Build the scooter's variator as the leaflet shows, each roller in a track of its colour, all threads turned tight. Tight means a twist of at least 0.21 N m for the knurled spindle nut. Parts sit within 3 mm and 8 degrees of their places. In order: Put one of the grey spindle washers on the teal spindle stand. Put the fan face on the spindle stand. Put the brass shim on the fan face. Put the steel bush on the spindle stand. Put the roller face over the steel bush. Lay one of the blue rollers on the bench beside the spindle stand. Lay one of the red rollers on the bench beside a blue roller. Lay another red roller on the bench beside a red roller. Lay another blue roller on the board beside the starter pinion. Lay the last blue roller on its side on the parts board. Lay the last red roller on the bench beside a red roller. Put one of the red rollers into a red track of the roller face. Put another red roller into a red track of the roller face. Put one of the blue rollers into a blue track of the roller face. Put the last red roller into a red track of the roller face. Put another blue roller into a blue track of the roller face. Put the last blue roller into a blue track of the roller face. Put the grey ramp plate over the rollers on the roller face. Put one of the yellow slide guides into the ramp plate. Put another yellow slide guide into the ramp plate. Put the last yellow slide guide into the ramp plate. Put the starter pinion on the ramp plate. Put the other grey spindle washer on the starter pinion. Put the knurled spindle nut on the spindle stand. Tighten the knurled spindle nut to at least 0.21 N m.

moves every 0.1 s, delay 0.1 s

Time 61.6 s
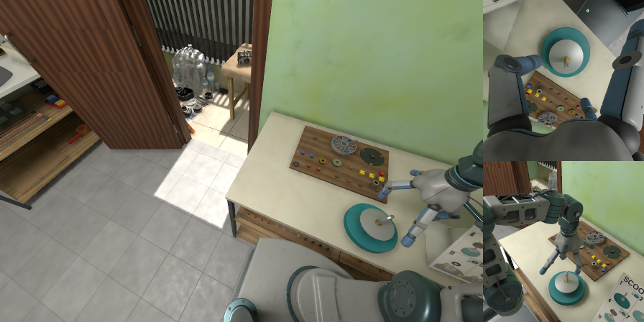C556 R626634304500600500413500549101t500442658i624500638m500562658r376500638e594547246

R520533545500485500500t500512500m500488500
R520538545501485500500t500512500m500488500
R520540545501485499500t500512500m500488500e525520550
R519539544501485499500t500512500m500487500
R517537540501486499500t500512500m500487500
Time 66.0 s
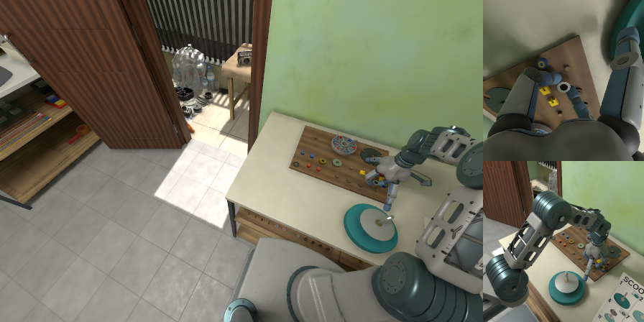C556 R642676341500600500400500507020t500481657i612500648m500520657r389500648e614568290

R500498500i493500505r507500504
R500493500i493500504r507500504
R499485499i496500502r508500504
R495474495500503500500r508500504
R489465490500506501500i497500501
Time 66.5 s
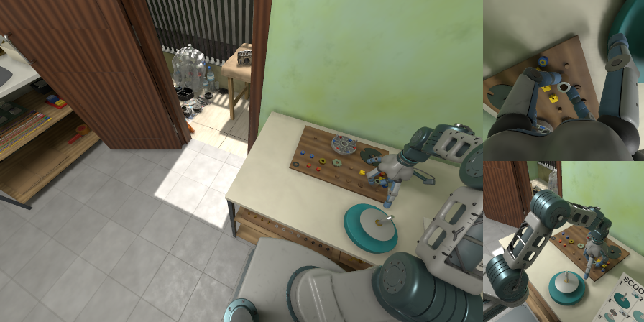C556 R641668340500600500400500510020t500481657i603500653m500520657r401500655e612565287

R478463481500511501500i496500502
R468466472500516500500
R464469463500520500500i496500502
R467470457499522501500
R476471452499522501500
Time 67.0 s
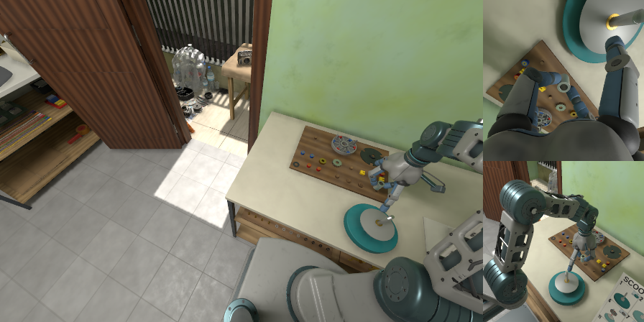C556 R627652325501600501407500537020t500481657i598500656m500520657r403500656e601552267

R484472449499522501500
R492475451499520501500
R498479456499517501500
R500484465499513501500
R500489472499510501500
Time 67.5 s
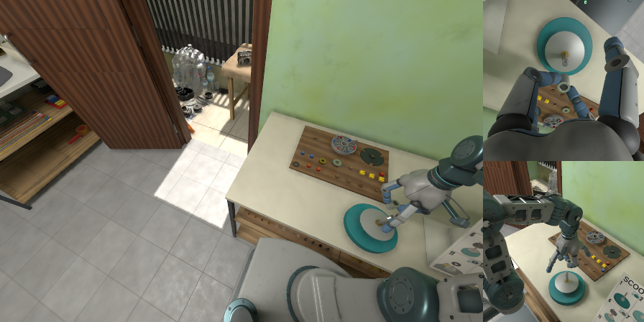C556 R622640301500600501425500566020t500481657i598500656m500520657r403500656e592547242

R500498484499506500500
R501505494
R501505500
hold
R500500500
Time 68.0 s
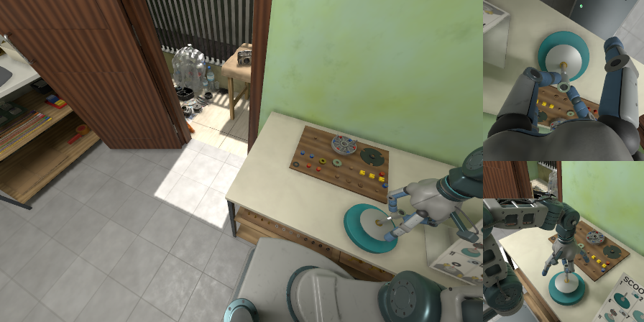C556 R623641297500600500428500570020t500481657i598500656m500520657r403500656e591547239

hold
hold
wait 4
R500503500
R500507500
R500511500
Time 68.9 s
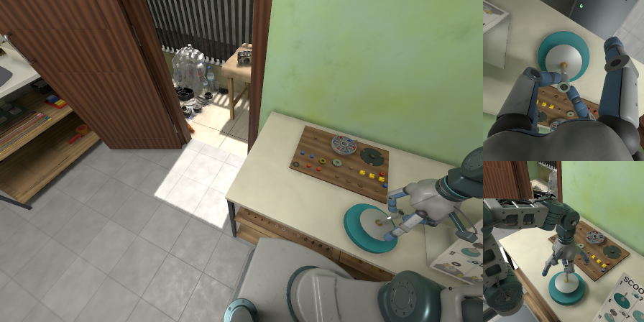C556 R623643297500600500428500569020t500481657i598500656m500520657r403500656e591547239

R500513500
R500514500
R500516500
R500520500
R499524500e509503510
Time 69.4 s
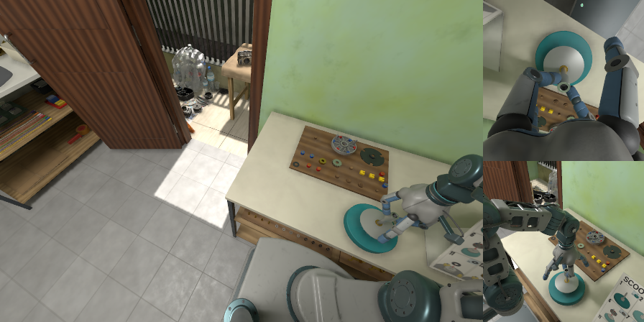C556 R623652297500600500428500569020t500481657i598500656m500520657r403500656e593547243

R500524500
R500521499
R500515500
R500509500
hold
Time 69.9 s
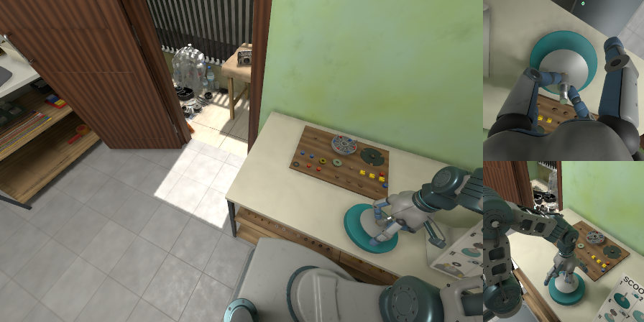C556 R623660297500600500428500569020t500481657i598500656m500520657r403500656e597548248

hold
hold
R500500500t500501500m500495498
Rt500485505i498500501m500514505r501500501
Rt500464507i497500501m500534507r502500501
Rt500442503i496500501m500563503r503500501
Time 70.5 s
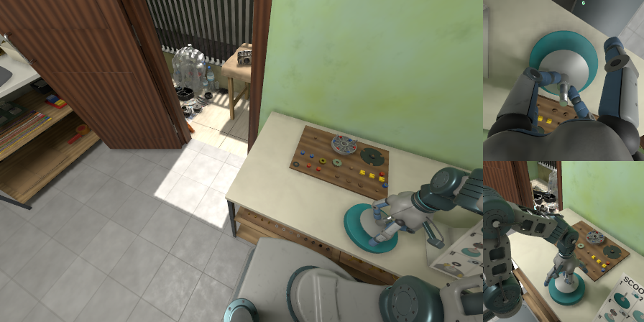C556 R623660297500600500428500569034t500472660i597500656m500526660r403500656e597548249

Rt500443496i497500501m500550500r503500501
Rt500466495m500537495
Rt500483495m500522494
hold
hold
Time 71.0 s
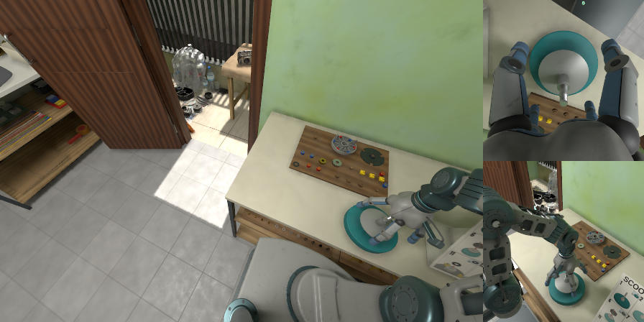C556 R623660297500600500428500569160t500408658i593500657m500590659r406500657e597548249

R500493502t500510499i488500500m500491498r512500500
R500487506m500489499
R501489523t500510499i489500500m500490499r511500500
R502495543t500509500i490500500m500490500r511500500
R502501558t500504501i495500501m500495501r505500501
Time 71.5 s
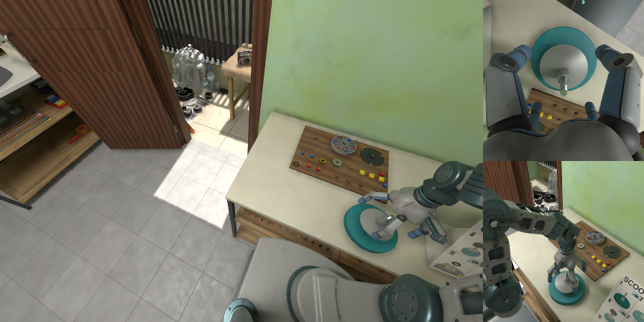C556 R623656307500600500428500569140t500421657i580500658m500580658r420500658e598549254

R502503564t500504500i497500500m500496500r503500500
R503504565t500501500r501500500
R503504566t500504501i494500501m500494501r506500501
R503504566t500501500i499500500m500499500r501500500
R502504566t500504500i495500500m500495500r505500500
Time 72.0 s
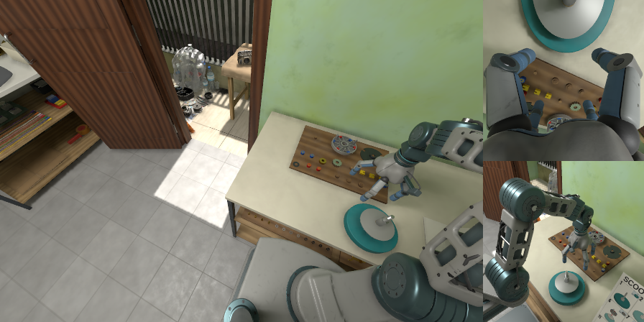C556 R624658337500600499428500569129t500426658i574500659m500574658r426500658e602556283

R503504566t500499499i501500499m500500499r499500499
R503504566t500503500i494500500m500494500r506500500
R503504565t500498499i502500499m500503499r498500499
R503504565e501537550
R503504561e499538547
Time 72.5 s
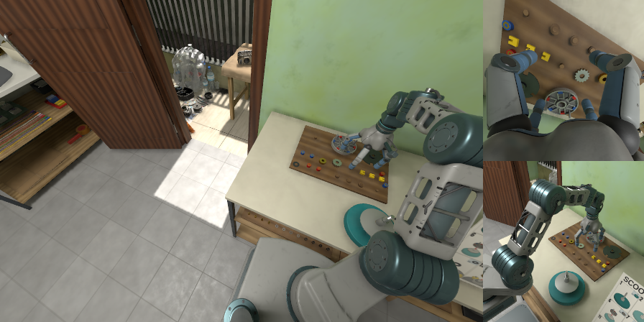C556 R626660375500600499428501569128t500426657i573500658m500573657r427500658e603572311

R503505554m500502500
R502508543
R501512531
R502513516
R501511505
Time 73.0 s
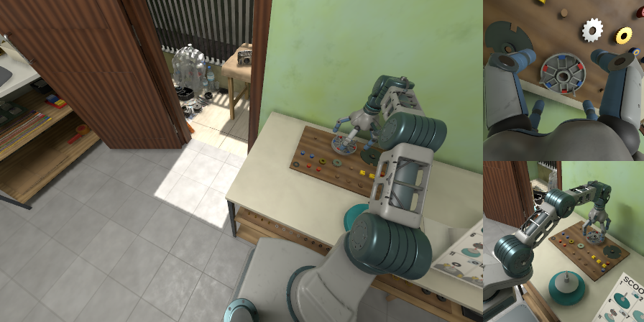C556 R627665395500600499428500569131t500425657i574500657m500575657r426500657e601588329

R501506500
hold
hold
hold
hold
hold
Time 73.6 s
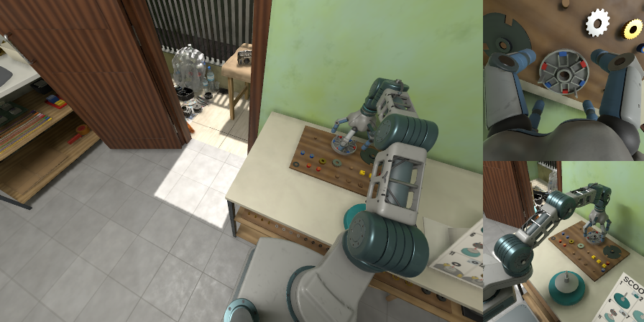C556 R627667395500600500428500569131t500425657i574500657m500575657r426500657e602589329

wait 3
R499508500
R499516500
R499522500
R499523500
R499519500
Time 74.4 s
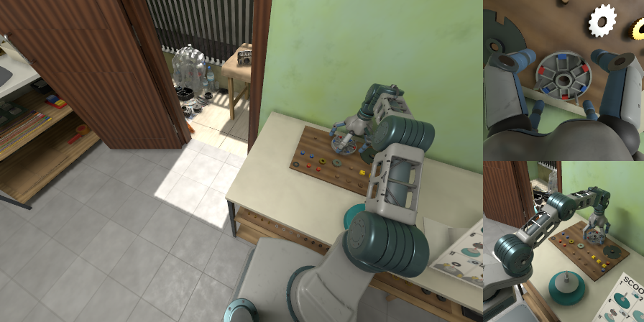C556 R626676395500600500428500569131t500425657i574500657m500575657r426500657e602592330

R500512500
R500506500
hold
hold
hold
Rt500506500i494500500m500495500r506500500
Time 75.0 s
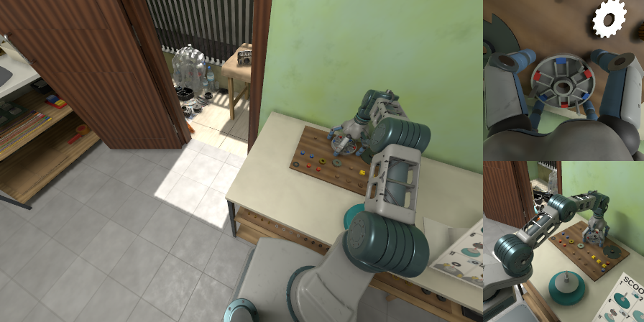C556 R626678395500600500428500569130t500425657i574500657m500575657r426500657e602593330

hold
Rt500506500m500495500r506500500
Rt500506500i494500500m500495500r506500500
Rt500506500i494500500m500495500r506500500
Rt500506500i494500500m500495500r506500500
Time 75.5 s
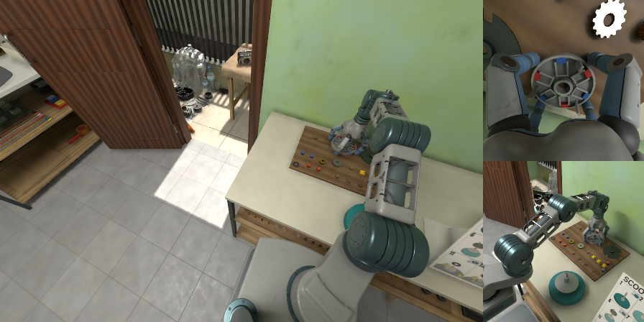C556 R626678395500600500428500569114t500434657i566500657m500568657r434500657e602593330

Rt500501500i495500500m500495500r505500500
Ri499500500m500495500r501500500
Rt500505500i494500500m500495500r506500500
Rt500512500i485500500m500487500r515500500
Rt500517499i476500498m500478498r524500498
Rt500517499i475500498m500475498r525500498
Rm500476498
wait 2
R500492500
R500482500
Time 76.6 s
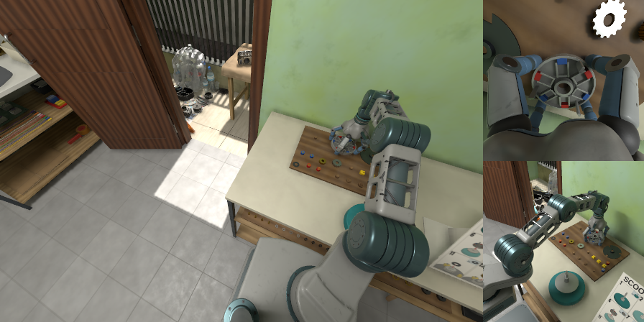C556 R626677395500600500428500569107t500437657i563500657m500564657r437500657e602593330

R500467499
R500458495500501500500
R500457481500503500500
R499462464500505501500e505461464
R499470448500507501500
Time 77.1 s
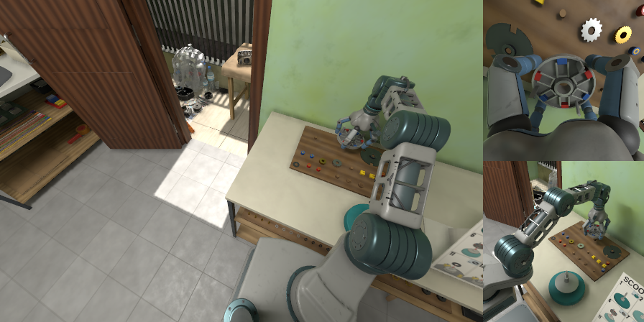C556 R626659387500600500431500572107t500437657i563500657m500564657r437500657e602579321

R498478439500508500500
R497483435499509500500
R497484433499509501500
R498485432499509501500
R497485432499509501500
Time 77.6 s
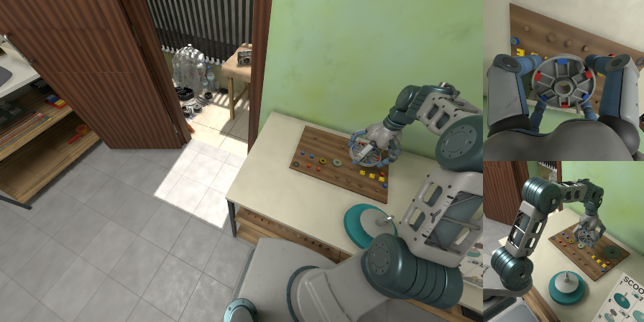C556 R625649351500600501444500583107t500437657i563500657m500564657r437500657e601558291

R496485432499509501500
R497485432499510501500
R498485432499510500500
R498485434499509500500
R497486437499508501500
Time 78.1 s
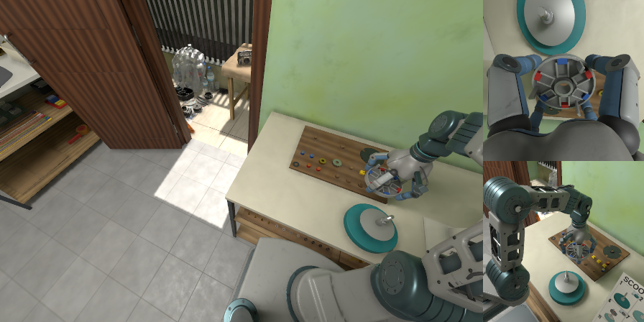C556 R623641316501600501459499591107t500437657i563500657m500564657r437500657e596548258

R497489442499508501500
R498495453499507501500e491499459
R499502466499505501500
R500508481
R500509494
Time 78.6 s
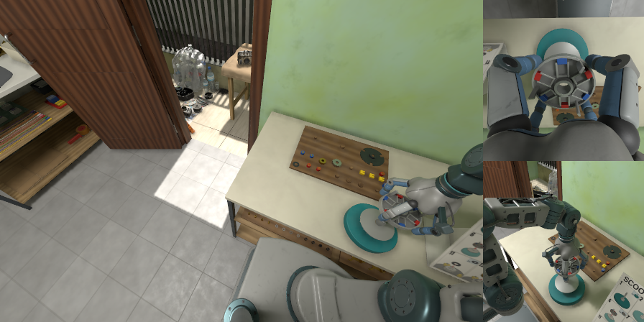C556 R622642297500600501467499595107t500437657i563500657m500564657r437500657e591547239

R499506500499500500500
Ri476499497r525499497
hold
Ri476499498r525499498
Ri476499498r525499498
Ri476499498r525499498
Ri476499497r525499497
Ri476499497r525499497
Ri476499497r525499497
Ri476499497r525499497
Ri476499497r525499497
Ri476498497r525498497
Ri476498497r525498497
R500501500i476498497r525498497
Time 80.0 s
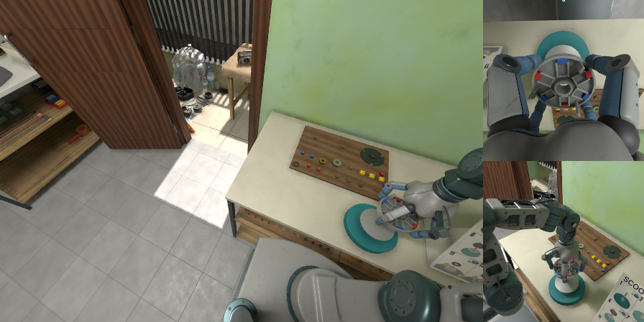C556 R622643297500600500467500595107t500437657i563500657m500564657r437500658e591547240

R501504500500499500500i476498497r525498497
R501509499i476498497r525498497
R500513499i476498497r525498497
R500516500i476498497r525498497
R500518500i476498497r525498497
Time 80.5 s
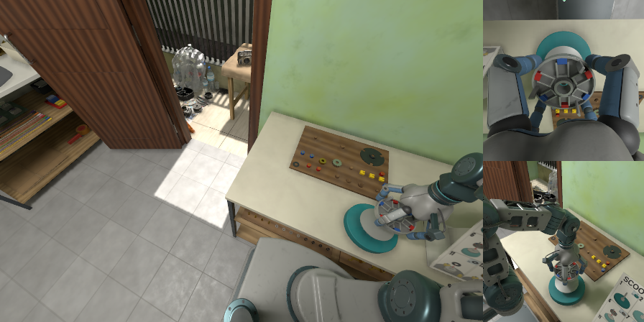C556 R623649297500600500467500594107t500437657i563500657m500564657r437500658e593547243

R500516500i476498498r525498497
R500512500i476498498r525498497
R499510500i476498497r525498497
R499510500i476498497r525498497
R500513500i476498497r525498497
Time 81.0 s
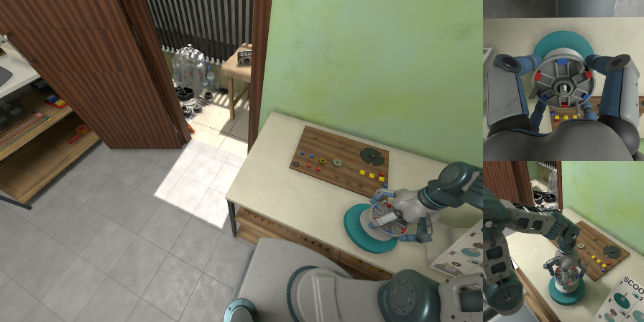C556 R623657297500600500467500594107t500437657i563500657m500564657r437500658e595548247

R500516499i476498497r525498497
R500515500i476498497r525498497
R500510500i476498497r525498497
R500505500i476498498r524498497
Ri476498498r525498497
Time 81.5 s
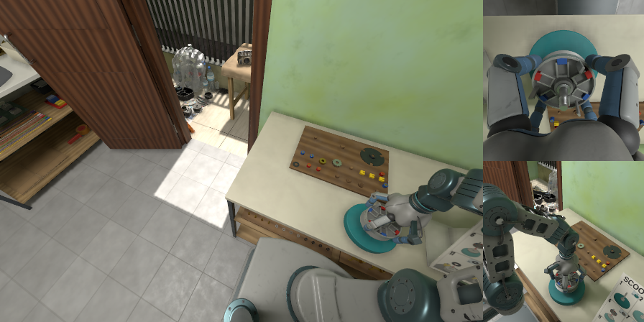C556 R623663297500600500467500594107t500437657i563500657m500564657r437500658e597548251

Ri476498497r525498497
Ri476498497r525498497
Ri476498497r525498497
R500500500t500512500i482498499m500482499r519498499
Rt500504500i494499500m500494500r506499500
Rt500499500i501500500m500501500r499500500
Rt500497500i503500500m500503500r497500500
Rt500495500i505500500m500505500r495500500
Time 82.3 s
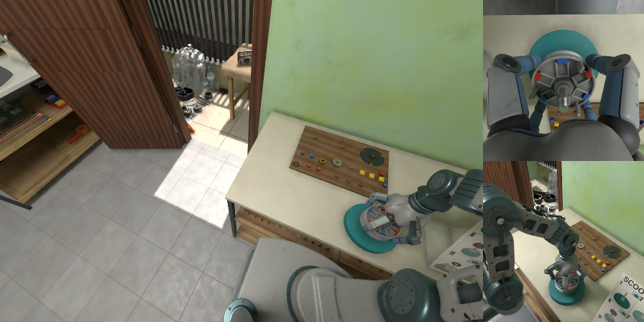C556 R623663297500600500467500594111t500436657i565500657m500565657r435500658e597549252

Rt500494500i506500500m500506500r494500500
Rt500496500i504500500m500503500r496500500
Rt500499500i501500500r499500500
hold
hold
R500493500
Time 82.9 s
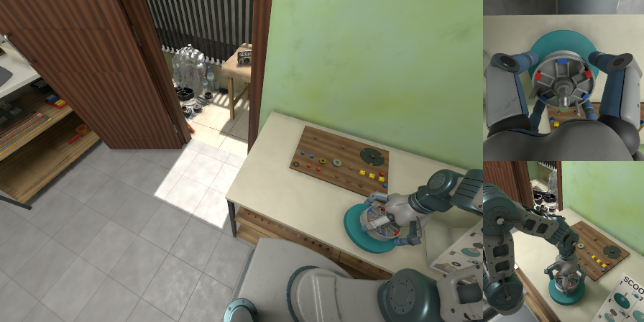C556 R623663297500600500467500594121t500430657i570500657m500570658r430500658e597548251

R500484500500501500500
R503472502500505500500
R507466504500511501500
R513473507500520502500
R519484510499529503500
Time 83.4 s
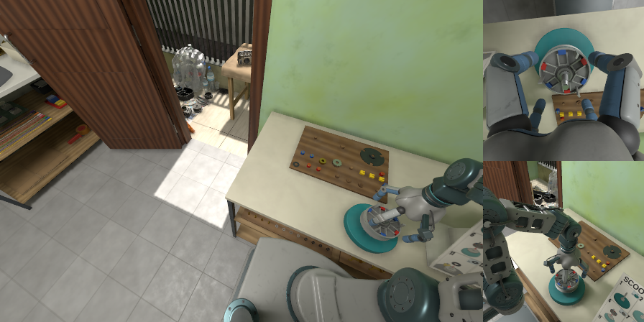C556 R627650299498600500488499599121t500430657i569500657m500570658r430500658e594547246

R521494513499533504500
R521499513500533503500
R521501512501533503500
R520501512501533503500
R519502513501533502500
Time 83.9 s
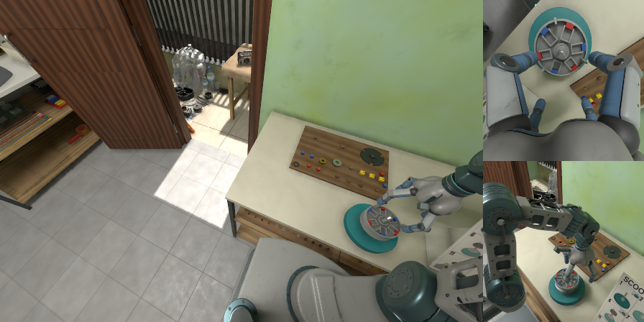C556 R637649306492600503547501588121t500430657i569500657m500570658r430500658e601549255

R518502514502533502500e512504508
R517502514503533502500
R516502514503533502500
R513502517503533501500
R512502518503533501500
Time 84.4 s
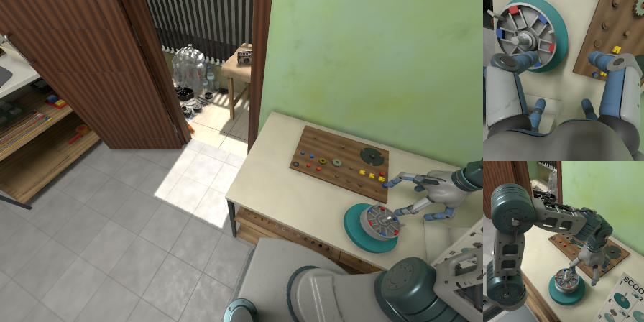C556 R645650313493599511586500550121t500430657i569500657m500570658r430500658e606551260

R511501518503533501500
R510502519503533501500
R507502521503533500500
R506502522503533499500
R505501522503532499500
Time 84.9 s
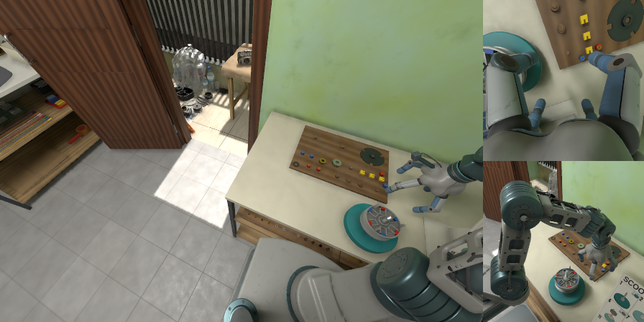C556 R650651325502598518599500486121t500430657i569500657m500570658r430500658e607551267

R505501523503533499500
R505502523503533498500
R504504523503532498500e497502516
R503508520503528498500
R503511515502522498500
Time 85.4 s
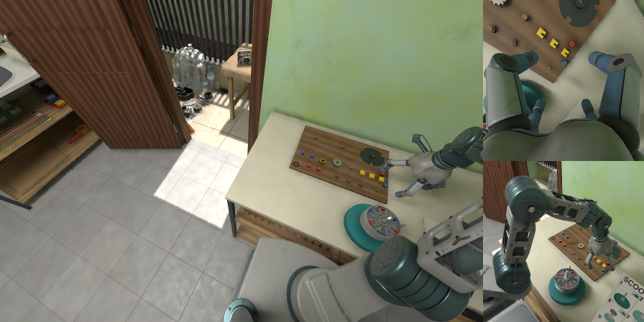C556 R653654337515597519576500436121t500430657i569500657m500570658r430500658e605552276

R502512508501512499500
R500511503
R500506499
hold
hold
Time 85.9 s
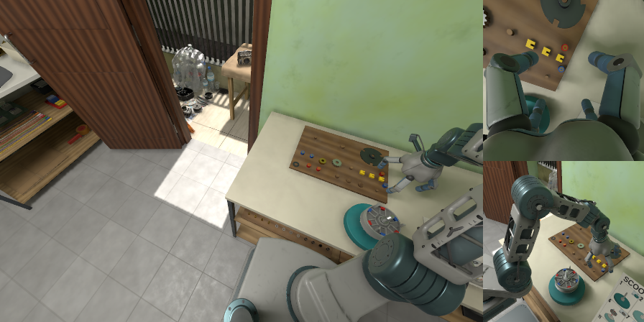C556 R653657338517597518572500431121t500430657i569500657m500570658r430500658e606553279

R500500500500500500500
hold
Rt500505502i498500501m500497501r502500501
Rt500528507i488500506m500488506r512500506
Rt500554505i472500510m500472510r526500510
Rt500573493i462500508m500462508r540500508
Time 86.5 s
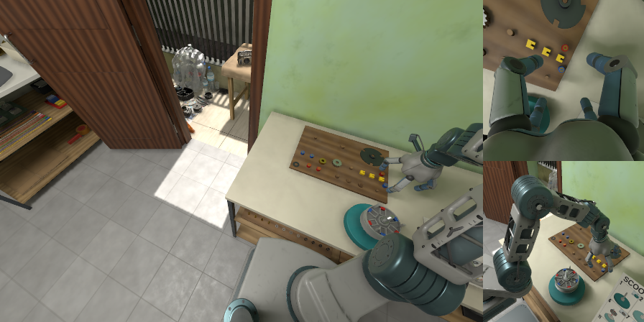C556 R653657338517597518572500431082t500458665i559500663m500559663r441500663e605553280

Rt500571477i464500503m500464503
Rt500548476i482500501m500482501
Rt500519488i493500500m500493500
Rt500502499i498500500m500496499r504500499
Ri488500492m500490493r506500494
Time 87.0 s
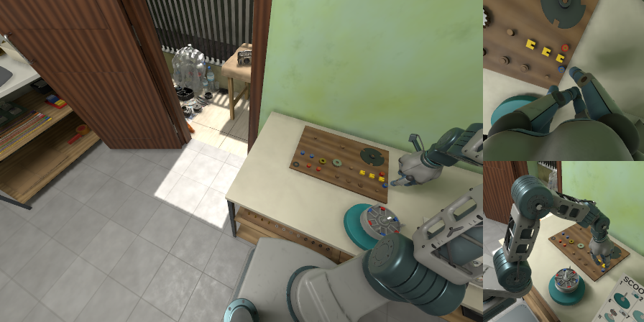C556 R653657338517597518572500431000t500521648i528500668m500533668r473500667e605553280

Rt500491505i492500479m500486479r510500480
Rt500485507i494500464m500489463r506500464
Rt500480509i501500464m500492465r500500463
Rt500482508i504500479m500489471r496500478
Ri503500492m500498484
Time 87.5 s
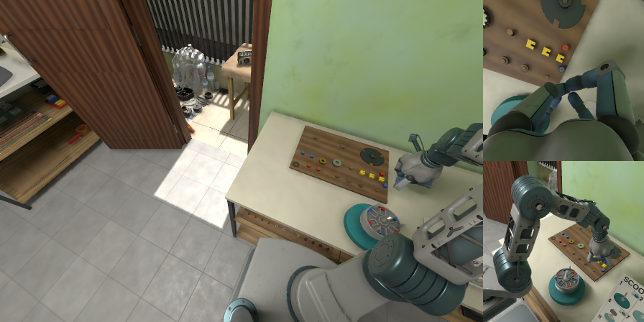C556 R653657338517597518572500431000t500502656i519500628m500520630r480500628e605553280

Rt500496501i503500496r498500496
Ri501500496m500501497r499500496
Rt500489500i494500502m500495502r506500502
Rt500489500i494500502r506500502
Rt500490500i494500502m500494502r506500502
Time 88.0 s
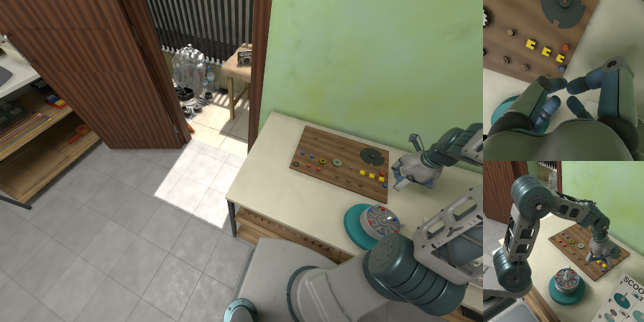C556 R653657338517597518572500431007t500492657i517500628m500518627r483500628e605553280

Rt500489499i494500502m500494502r506500501
Rt500487500i494500502m500494502r507500500
Rt500489501i494500501m500494502r507500499
Ri494500501m500494501r508500497
Ri494500501m500494501r508500496
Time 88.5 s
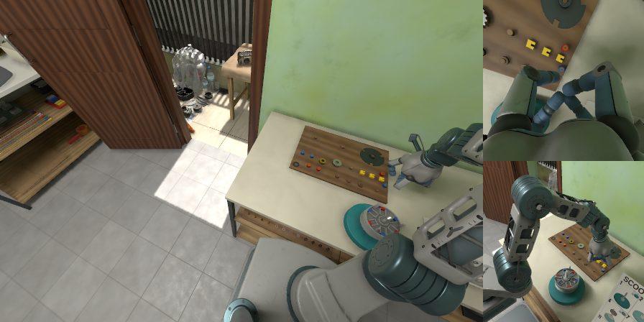C556 R653657338517597518572500431017t500476657i510500632m500512632r492500628e605553280

Ri494500501m500494501r508500495
Ri493500501m500494501r509500494
Ri493500501m500493501r509500493
Ri493500501m500493501r509500493
Ri493500500m500494501r509500492
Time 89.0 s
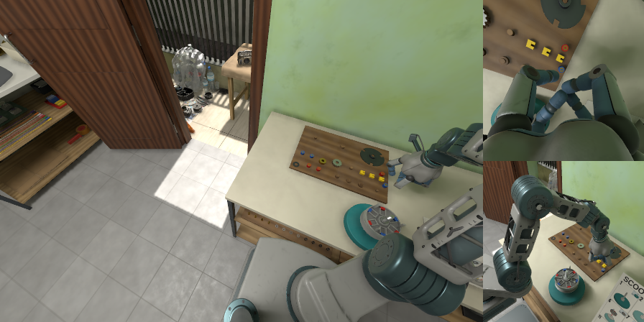C556 R653657338517597518572500431017t500476658i509500640m500512640r498500625e605553280

R500499500i493500500m500497502r508500493
R500496500501499499500i492500499m500498503r507500494
R501495500503498497500i491500497m500499503r507500494
R502504500509493493500i490500495m500500503r507500494
R503517500515488488500i490500494m500500503r507500493
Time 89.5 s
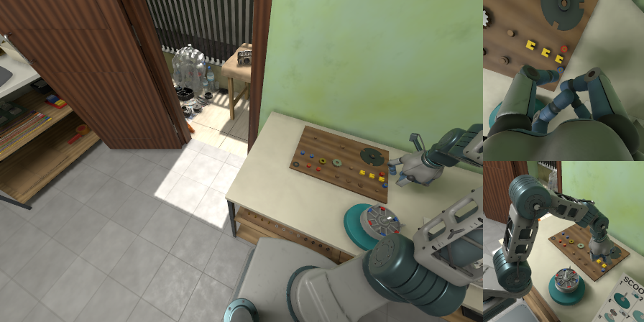C556 R654658338522593527577500436020t500476658i503500642m500515647r510500614e605552277

R503525499518486486500i490500493m500501503r507500493
R503527500518486487500i490500493m500501503r506500494
R502526500514490491500i490500493m500502504r506500494
R501523499509494495500i490500493m500503504r506500494
R500517499i490500492m500504504r506500494
